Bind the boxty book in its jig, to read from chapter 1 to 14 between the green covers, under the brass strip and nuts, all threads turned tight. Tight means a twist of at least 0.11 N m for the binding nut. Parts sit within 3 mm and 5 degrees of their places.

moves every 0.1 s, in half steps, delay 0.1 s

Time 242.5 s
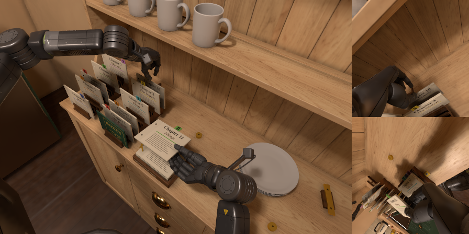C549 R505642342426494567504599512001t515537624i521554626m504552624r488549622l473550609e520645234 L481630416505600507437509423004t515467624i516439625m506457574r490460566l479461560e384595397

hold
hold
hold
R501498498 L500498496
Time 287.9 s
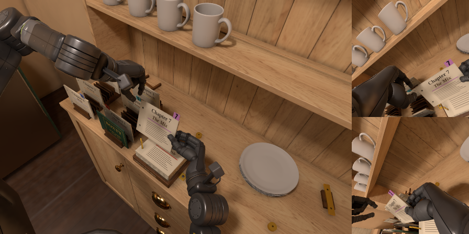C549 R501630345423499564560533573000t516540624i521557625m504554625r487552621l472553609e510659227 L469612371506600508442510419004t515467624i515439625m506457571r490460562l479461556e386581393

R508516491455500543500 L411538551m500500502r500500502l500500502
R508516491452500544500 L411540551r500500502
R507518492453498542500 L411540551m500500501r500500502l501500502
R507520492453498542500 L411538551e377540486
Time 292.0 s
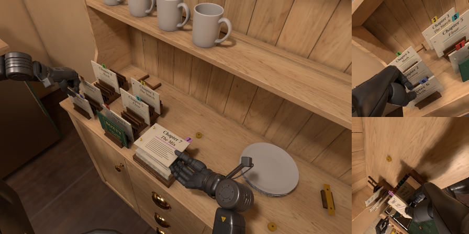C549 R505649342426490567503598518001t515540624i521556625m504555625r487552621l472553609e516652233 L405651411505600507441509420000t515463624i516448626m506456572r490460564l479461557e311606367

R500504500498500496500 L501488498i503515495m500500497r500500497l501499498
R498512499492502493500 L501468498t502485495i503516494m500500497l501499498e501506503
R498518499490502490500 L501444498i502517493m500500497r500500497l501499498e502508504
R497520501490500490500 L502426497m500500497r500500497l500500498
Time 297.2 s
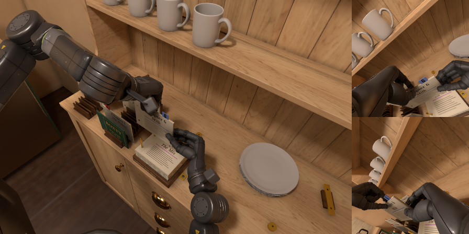C549 R500629347420499560560502580002t515535625i521553626m504553625r487552622l472553609e503666231 L486615357505600508443510418000t515461624i516447626m506455563r490458556l478458551e409576384

R498502499t501517494i499492497m500500498r501498499 L498502499t500501500i500499500r500501500
Rt501518494i499491497m500498499r500498499 Lt500502500r500501500
R498502499t501516494i499490496r500498499 Lt500502500i500499500
R497500498495500504500t501515495 L497480501t500502500i500498500
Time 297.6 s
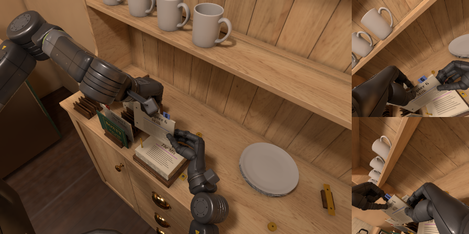C549 R500630347420499560560502580000t516539624i521554626m504554624r487551622l472550609e503666231 L486616357505600508443510418000t515464625i516445626m506455563r490458556l478458551e409576385

R499500497490500510500t501514495i500488495r501497499 L491462504t500505499i499493499m500500502r500500501l500501501
R499498497483500513500i500489496r501498499 L466462524t500505500m500502504r500502503
R500502496478500518500 L440480549t500503500i499495499m500501507r500501506l500501504
R502504497474500522500 L436506569500502500500m500500504l501503505e411518539
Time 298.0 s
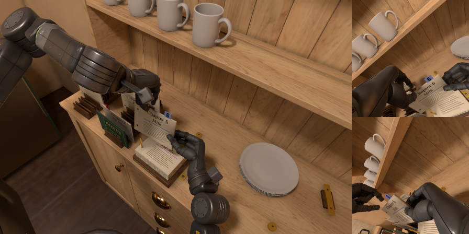C549 R501630346420498560559516579000t516538624i522554626m504553624r488551622l472550609e506663229 L480610362505600508443510418005t515468624i516439625m506457567r490460559l478459552e402575387

R501506498469500526500 L444534579m500500503r500500503l501502506e412532538
R503508495463500532500 L456552581500504500500m500500502r500500502l501501504e420544533
R507510492459500536500 L465560581500504500500i500501500m500500502r500500502l500499503
R508512491454500541500 L468562581500504500500m500500502r500500502l500500502
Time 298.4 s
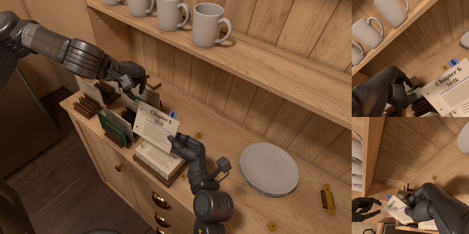C549 R502632345421495562552548570000t516538624i522554626m504553624r488551622l472550609e511658228 L471619379506600508441510420006t515468624i516438625m506457570r490460563l479461558e385583394

R505516491451498541500 L469562579500504500500m500500502r500500502
R506518490450500543500 L467560578500506500500m500500502r500500502
R505520491453500542500e515478518 L470552570m500500502
R507520492454500541500e513480521 L477540553500502500500m500500502
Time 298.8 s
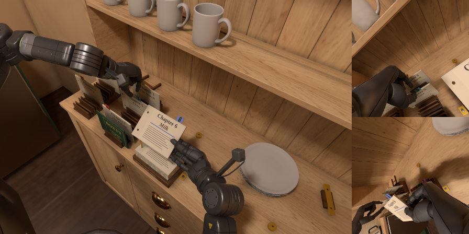C549 R504637344423493564532582547000t516538625i522554626m504553624r488551622l472550609e516652231 L465632396506600507438509422005t515468624i516439625m506457573r490460566l478461559e371593397

R504520493456498537500e512482523 L487524532500502500500
R505518491462498534500 L495510513
R505514491469500526500
R504510493477500519500
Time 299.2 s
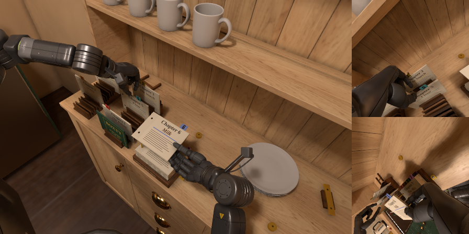C549 R505641343425492565509597522000t516538625i522554626m504553624r488551622l472550609e518649234 L463636400506600507438509422005t515468624i516439625m506457574r490460566l478461559e368595397

R502504497486500513500
R498502499
hold
hold
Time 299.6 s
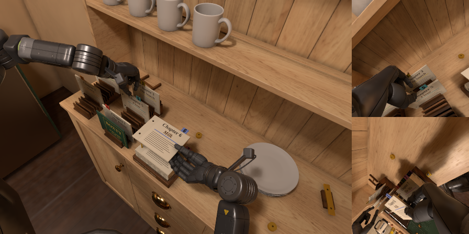C549 R505642342425492566504599516000t516538625i522554626m504553624r488551622l472550609e518648236 L463636400506600507438509422005t515468624i516439625m506457574r490460566l478461559e368595397

R499498497
Rt500515495r500499500
hold
R500498496
L502498497
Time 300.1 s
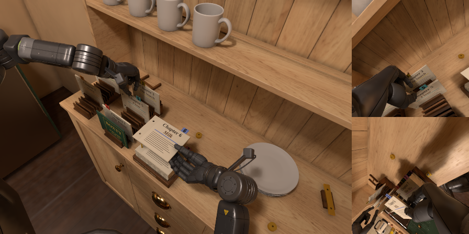C549 R505642342425492566504599516001t516538625i522553626m504553624r488552622l472550609e518648235 L463636400506600507438509422005t515468624i516439625m506457574r490460566l478461559e368595397

R500498496
L499498497
hold
hold
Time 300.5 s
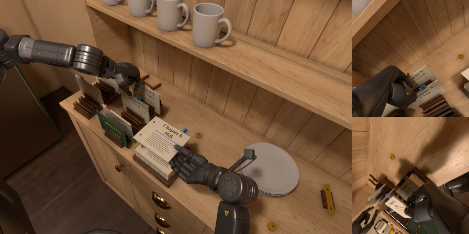C549 R505642342425492566504599516001t516538625i522553626m504553624r488552622l472550609e518648235 L464636400506600507438509422005t515468624i516439625m506457574r490460566l478461559e368595397

R499500497496500502500 L498512499
R500502496491500504500 L498528499
R501504498490498506500 L499538497
R499504497490498506500 L499534497
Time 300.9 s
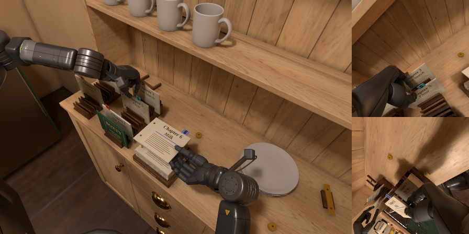C549 R506643342425494566502599511001t516538625i522553626m504553624r488552622l472550609e519648236 L464641400506600507438509422005t515468624i516439625m506457574r490460566l478461559e368597397

R499510497 L498520499
R499514497 Lt500497500i500502500
R498516499 Lt500495500i500504500
R497516498
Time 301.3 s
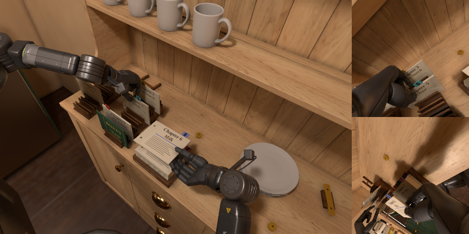C549 R505646342425495566500600508001t516538625i522553626m504553624r488552622l472550609e519648236 L463644400506600507438509422002t515466624i516440625m506457574r490460566l478461559e368599397

R498516499r500497499 Lt500495500i500504500
R498516499 Lt500496500i500504500
L499498497t500496500i500504500
Lt501500500i500502500e503492499
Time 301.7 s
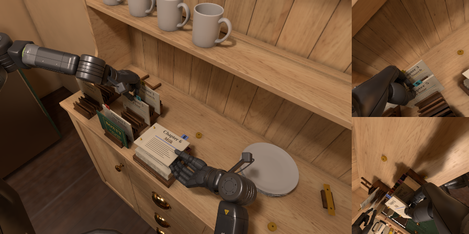C549 R505649342425494566500600508001t516538625i522553626m504553624r487551622l472550609e518649236 L463643400506600507438509422000t515462625i516444626m506457574r490460566l478461559e368599397

Lt501495498i501505498m500500499
Lt501489496i502510496m500500497r500500497l501499498
R499500497 L499494497t501485494i502513494
R498504499496500495500 L498478499t501486495m500500497r500500497l501499497
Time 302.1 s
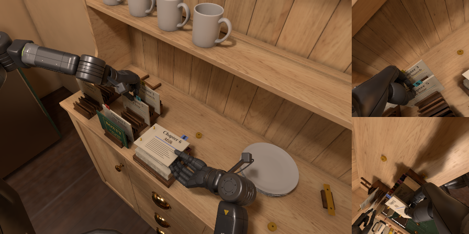C549 R505649342425495566500600508001t516538625i522553626m504553624r487551622l472550609e518650236 L463644400506600507438509422000t515461624i516445625m506457572r490460564l479461558e368598397

R498510499494500490500 L498458499m500500497r500500497l501500497
R496512500492500486500 L498436499m500500497r500500497
R496512500494502487500t500511496i499493497m500499500r500498499 L499422497m500500497r500500497l500500498
R498506499496502491500t500504499i500497499r500499500 L499404497m500500497r500500497l500500498
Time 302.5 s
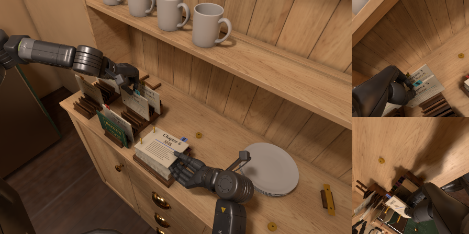C549 R505652342425504566508600503001t515538625i522553626m504553624r487551622l472550609e519648236 L463632400506600507438509422000t515460624i516445625m506457568r490460560l479460555e368594397

R502502497t500499500i500501500m500501500r500501500l500501500 L500394496e508454493
Rt500499500i500502500m500502500r500502500l500502500 L503392490t502487495m500500497r500499497l500499498
R503498495t500499500i500502500m500503500r500503500l500503500 L509402480
R511502488t500498500i500502500m500503500r500503500l500503500 L525440452502498501500
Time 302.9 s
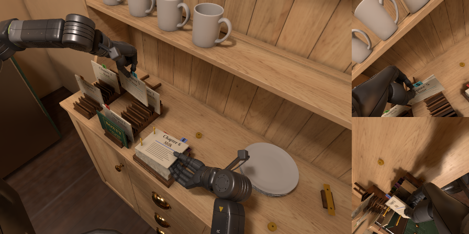C549 R505653342425506566510599503005t516536625i522556626m504555624r487553622l472552609e519648236 L464611398506600507438509422000t515460624i516445625m507456565r491459557l479460552e371585395

R520504481 L542478422m500499498r499499499l500499499
R525500475504498498500t500494499i500510499m500507500r500510500l500510500 L550506404500496500500e576472488
R525490475509498492500i500511499r500510499 L552512401501496498500
R514480483521498484500i499507499 L551512402501496498500r500499499l500499499
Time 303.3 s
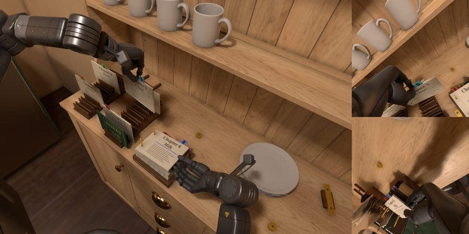C549 R510653338425506566512599505016t515531624i522563625m504561624r487561622l472560609e519647232 L474610381506600508440510421000t515460624i516445625m507455563r490458557l478459552e386579393

R503474495529498477500i499501500m500503501l500507500 L547510405501496498500
R494468503537498471500 L544510410500496500500
R492464507545498466500i500498500 L541510420e579484466
R492462507548496463500 L532508440500498500500e558484471
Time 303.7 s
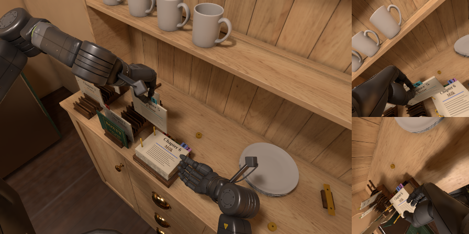C549 R510648338425504566528592526020t516529624i521565625m504564625r487565621l472566609e518648228 L483612364506599509441510420000t515460624i516445625m507455563r490458556l478458551e400577389

R491460508549496461500 L518504460
R491458508549498461500 L506500481
R490458510552498461500
R490458510552496461500
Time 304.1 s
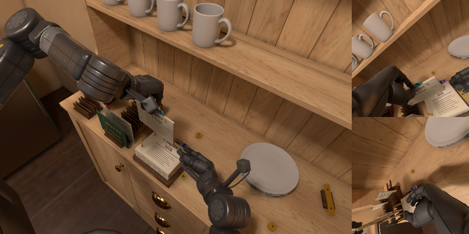C549 R509639339424502565552562559020t516529624i521564625m504564625r487565621l472567609e514654223 L487614357506599509442510419000t515460624i516445625m507455563r490458556l478458551e409574384

R489460507551496462500
R492460507548498463500
R492464507545498466500
R492472507536498472500
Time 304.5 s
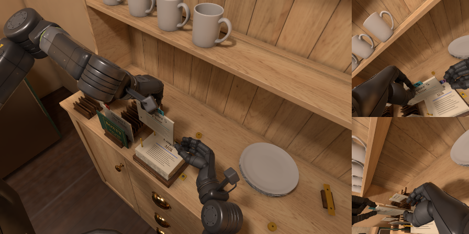C549 R507631341423500563562522575020t516529624i521564625m504564625r487565621l472567609e509660224 L487614357506599509442510419000t515460624i516445625m507455563r490458556l478458551e409574384

R493478505528498479500
R496484502521498484500
R496486502516498488500
R497492501508500493500
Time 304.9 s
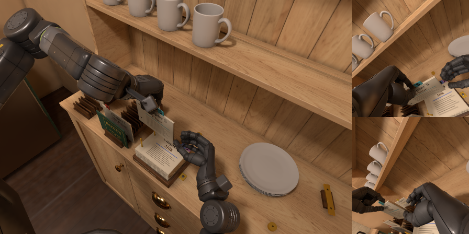C549 R507628342422500562562502578020t516529624i521564625m504564625r487565621l472567609e506664226 L487614357506599509442510419000t515460624i516445625m507455563r490458556l478458551e409574384

hold
hold
hold
R496498500
R495498502 L497498501
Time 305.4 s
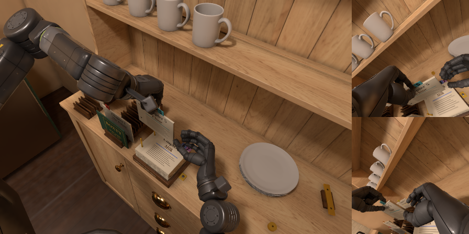C549 R507627342422500562562500578020t516529624i521564625m504564625r487565621l472567609e505664227 L486614357506599509442510419000t515460624i516445625m507455563r490458556l478458551e409574384

R495498502
hold
hold
hold
R486498508503502499500
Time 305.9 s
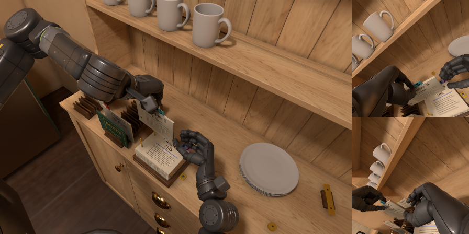C549 R506627342422500562562500578020t516529624i521564625m504564625r487565621l472567609e505664227 L486614357506599509442510419000t515460624i516445625m507455563r490458556l478458551e409575384

R473498515504504498500 Lt503487496i502512496r500499500
R466498520505504498500
R469498519505504498500t499502500i500498500m500497500r500498500l500496500e484514516
R480500511t499505500i500495500m500495500r500496500l500494500e489512512 L496498500
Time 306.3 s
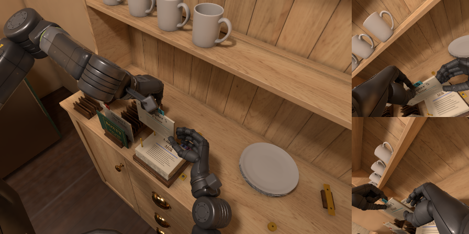C549 R502627345423499564564497577020t516529624i521564625m504564625r487565621l472567609e503666229 L486614357506599509442510419000t515460624i516445625m507455563r490457556l478458551e409574384

R491500504m500495500r500496500 L496500500
R498502499t500504500i500495500m500495500r500495500l501494500 L498502499
Rt500504500i500495500m500495500r500495500l500494500
R498502499t500504500i500495500m500495500r500495500l500494500 L498502499
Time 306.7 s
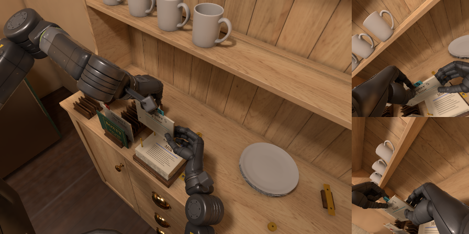C549 R500628347424498565565497576010t515534624i521559625m504559625r487560621l472561609e503667230 L486614358506599509442510419000t515460624i516445625m507455563r490457556l478458551e409575384

Rt500504500i500495500m500494500r500495500l500495500
R497502501t500504500i500495500m500495500r500495500 L496502500
Rt500503499i500498499m500499499r500494500l500496500 L497502498t502490496i502510496
R498502499t501509497i499497498m501499498 L498502499t501497499i501503499
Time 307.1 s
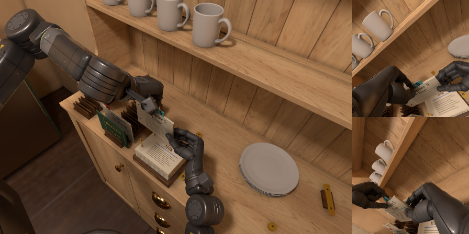C549 R500629347424498565565497576002t515536625i521554626m504553626r487553622l472554610e502667230 L486615357506599509442510419000t515460624i516445625m507455563r490457556l478458551e409575384

Rt502514495i499495497m501498498 L498502499t500501500i500499500
R498502499t502515494i499493497r501498499 Lt500501500
Rt501514495i500492497m500496499r501497499l500499500 L497498498t500502500i499499500
R498500499495500504500i500491497 L496480500t500503500i500498500
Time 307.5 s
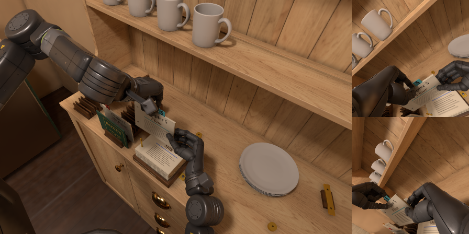C549 R500629347424498565565497576000t515539624i521555625m504553625r487551622l472551610e502667229 L486616357506599509442510419000t515462624i516443626m507455563r490457556l478458551e409576385

R499500497488500509500t501512496r501498499 L490460506t500506500i499495500m500500502r500501501l500501501
R500500496482500515500 L465460529t500505500m500501505r500501502l500500503
R500500496479500520500 L437476554i499497500m500501504r500502506l500501504
R501502498473498524500 L424498574m500501507r500501504l501502506e405516538
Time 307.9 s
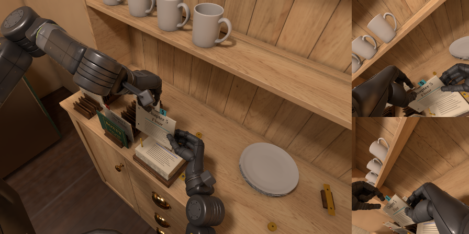C549 R501630346424498565565509576000t516538624i521555626m504552625r488550621l472550610e505665228 L482610361506599509442511419004t515467624i515439626m507456566r490458557l478458553e401575387

R501506498468498528500m500498499r499500500 L427512585r500501507e399526537
R505508496462498534500 L434522589m500500505r500501505l500501502e399536532
R505512491457498540500 L436528588r500501503l500500502e401540524
R508514491452498544500 L440530586m499500502r500500502
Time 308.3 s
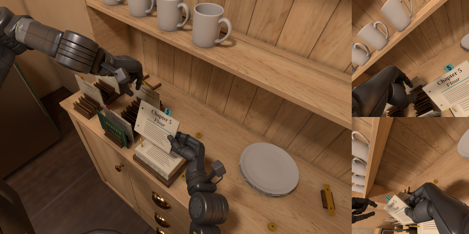C549 R501632346424497564558541571000t516538624i521554626m504552625r487550621l472550610e510659228 L468613379506599508442510419005t515467624i515438626m507457573r490460565l478460557e380581394

R508516491451498546500 L439528587500500500500
R507516492452498544500 L439528587
R507518492452496544500 L437528586500500500500l501501501
R507520492452496544500 L437528586
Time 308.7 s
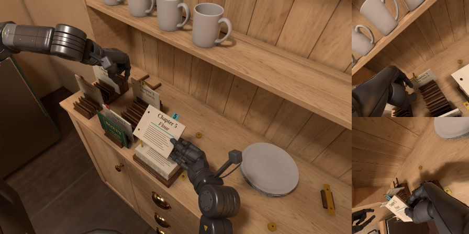C549 R503636344424495565537578550000t516538624i521554625m504552625r487550621l472550610e515653231 L455619398506599508442510419005t515467624i515438626m506457574r490459566l478460559e361590395

R505522491454498541500 L440526586500500500500e426526485
R505520491460498535500 L441526588
R504514493467498530500 L439528587500500500500
R503510495478498522500t500514495i499492497r501499500 L439528587
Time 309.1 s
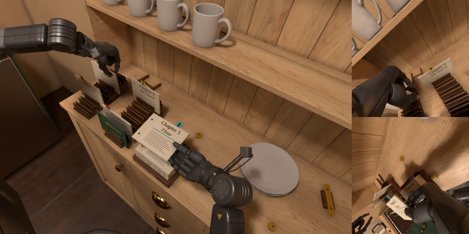C549 R505640343425494566512597523001t515538624i521554625m504553625r487550621l472550610e518649235 L443625416506600508442510419005t515467624i515438626m506457574r490459566l479461560e346596392

R500506496486498513500 L440528586
L445524577500500500500
R499498497499500502500 L451522566
L463516553
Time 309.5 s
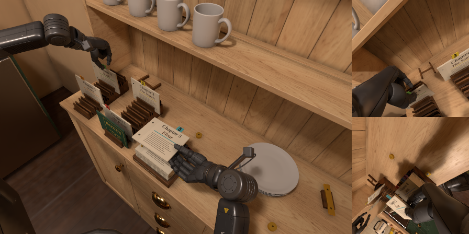C549 R505642343425494566503599514001t515538624i521554625m504553625r488551622l472550610e519648237 L431632434506600507441509419005t515467624i515438626m506457574r490459566l479461560e338600389

R502498497 L472512542
L484504521
hold
hold
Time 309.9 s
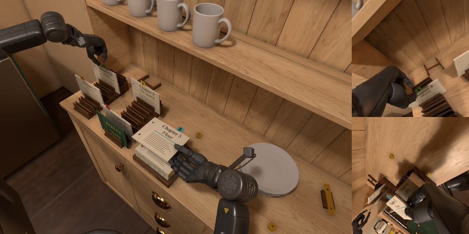C549 R505642343425493566503599514001t515538624i521554625m504553625r488551622l472550610e518649236 L426634441506600507441509419005t515467624i515438626m506457574r490459566l479461560e337601388

hold
hold
L502496497
R502498497 L503496495
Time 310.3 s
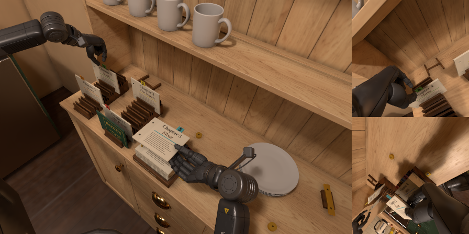C549 R505642342425493566503599514001t515538624i521554625m504553625r488551622l472550610e519649237 L426634441506600507442509419005t515467624i515438626m506457574r490459566l479461560e337601388

L503496495
L503496495
hold
hold
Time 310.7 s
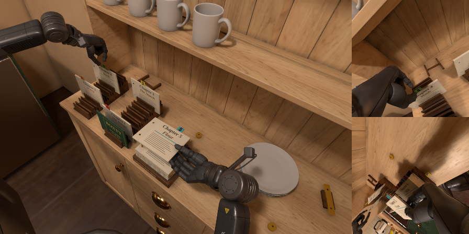C549 R505642342425493566503599514001t515538624i521554625m504553625r488551622l472550610e519649236 L427634441506600507442509419005t515467624i515438626m506457574r490459566l479461560e337601389

R502504497498500499500m500498499r500498499 L499512497500502500500
R503510495 L501528498
R502514497 L501536498
R499516497 L502532497e499500502
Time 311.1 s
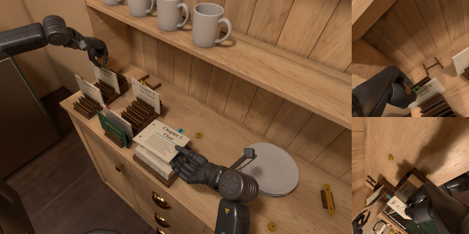C549 R506644342425494566504599513001t515538624i521554625m504553625r487550622l472550610e518649236 L427639441506600507441509420005t515467624i515438626m506457574r490459566l479461560e337602388

R499516497 L502520497e500496500
R499516497 L501504498500502500500t500498500i501504500
R499518497 Lt500496500i501506500
R499516497 Lt500496500i501506500
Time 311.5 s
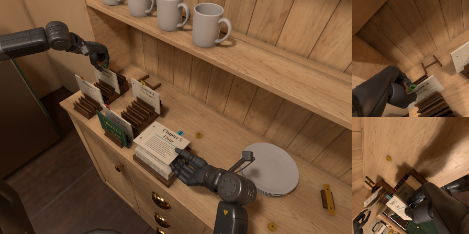C549 R505648342425494566504599513001t515538624i521554625m504553625r487550622l472550610e517650235 L427642441506600507440509420002t515466624i516441626m506457574r490459566l479461560e337602388

R499508497 Lt500496500i501506500
Lt500496500i501506500
Lt500496500
L500498496t500497499i500505498
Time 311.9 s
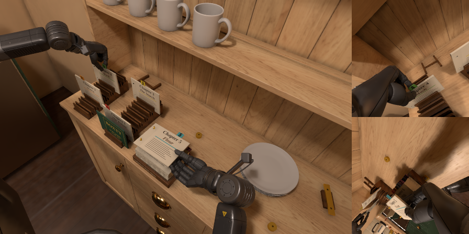C549 R505649342425494566504599513001t515538624i521554625m504553625r487550622l472550610e517651235 L427642441506600507440509420000t515463625i517446626m506457574r490459566l479461560e337602388

Lt501492497i501509496m501500498r500500498l500500498
Lt501487495i502514494m501500497r500500497l500500497
Lt501486494l501500497
Lt501486495i502514495m500500497r500500497l501499497
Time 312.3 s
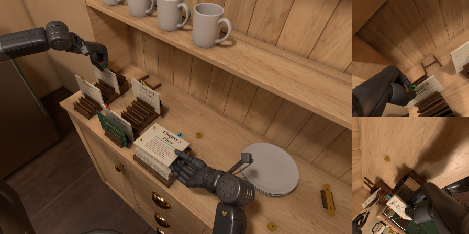C549 R505649342425494566504599513001t515538624i521554625m504553625r487550622l472550610e517651235 L427642441506600507440509420000t515462624i516447625m507457571r490460563l479461557e337602388

R499500497498502496500 L499486497m500500497r500500497
R499504497494502490500 L499466497m500500497l500500498
R498506499492502486500 L498444492504500498500m500500497r500500497l500500498
R497506501492500486500 L493426484511500493500
R497506498493500489500t500507498i500496499m500499500r500499500 L486412476519500488500m500500497r500500497l500499498
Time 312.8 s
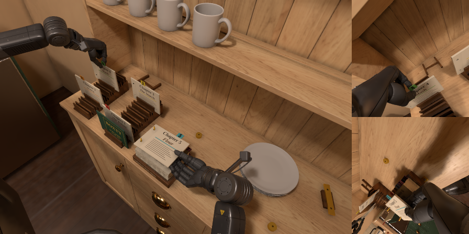C549 R505651343426503567511599508001t515538624i521554625m504553625r487550622l472550610e518649236 L427635441507599508440511420000t515462624i516447626m507457567r491460560l479460554e335601387

R498502495t500501500i500500501m500500501r500501500 L478404469526500483500
R500498496t500499500i500501500m500501500l500501500 L488406461523500483500t503486495m500500497r499499498l500499498
R502498497t500498500i500501500m500502500r500502500l500502500 L509420452516498488500
R508500493t500498499i500502499m500502499r500503500l500503500 L537446438505498496500
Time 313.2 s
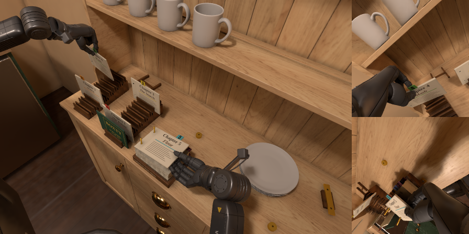C549 R505651342426507567514599506003t515536625i521555626m504554626r487551622l472551610e519648236 L424616435518596524443530423000t514462624i516447626m507457564r490459558l479459552e330601384

R518504485t500498499i500503499m500503499r500503500l500504500 L561474424497500501500m500499499r500499499l500499499
R524502477503500499500t500496500i500504499m500504500r500504500l500504500 L572494417494500506500e557474530
R526496474505500496500t500494500i500507499m500508500r500511500l500509500 L573502415494498506500e566468530
R522488478513500489500t500496500i500505500r500508500l500512500 L571500411493498505500m500499499r500499499
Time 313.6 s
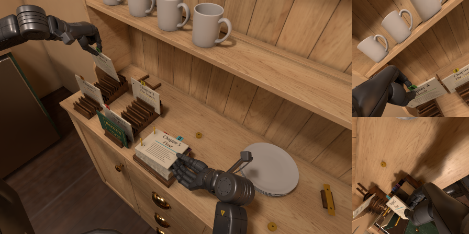C549 R509652339426507567515599507010t515533624i521559625m504558625r487555622l472555609e519648232 L436612420516596523443528423000t515462624i516447626m507456563r490458557l478458551e341596390

R509480489522498482500t500498500m500505500r500507500 L570500413493498505500
R499474497532498477500r500503500 L570500413493500505500
R495468504540496470500e485520478 L572500414493500505500
R493464505545496466500e482524478 L570500413493498505500
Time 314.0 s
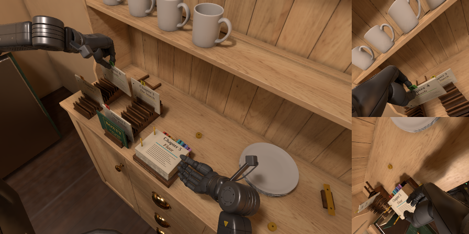C549 R510648338426505567528593524019t515530624i521564625m504564625r487564622l472566610e517650227 L451612402513597518443522421000t515462624i516447626m507455562r490458556l478458551e359589395

R492460507548496463500 L572500414495498504500e605462505
R493460505549496461500 L572500414495500504500e605464497
R493460505552496461500 L570498413494500503500e608466488
R492462507551496462500 L570500413493498505500e612472481
